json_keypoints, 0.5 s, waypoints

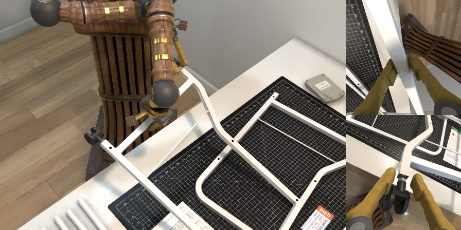R 348 239 1014, 39 50 -77, 84 -53 8, 30. L 562 157 977, -31 -25 -92, -53 -76 38, 18. Camera 1299 252 1878, -65 -2 -76, -5 100 1
{"right": {"points": [301.4, 178.7, 1106.7, 326.8, 252.2, 1012.1, 368.8, 225.9, 1015.9]}, "left": {"points": [598.6, 186.4, 1087.3, 551.7, 142.5, 984.2, 572.0, 171.3, 969.7]}}

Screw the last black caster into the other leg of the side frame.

{"right": {"points": [271.2, 192.6, 1095.5, 321.3, 247.8, 998.2, 361.6, 233.2, 1023.3]}, "left": {"points": [598.6, 186.4, 1088.9, 556.2, 149.2, 982.4, 567.2, 164.5, 974.7]}}
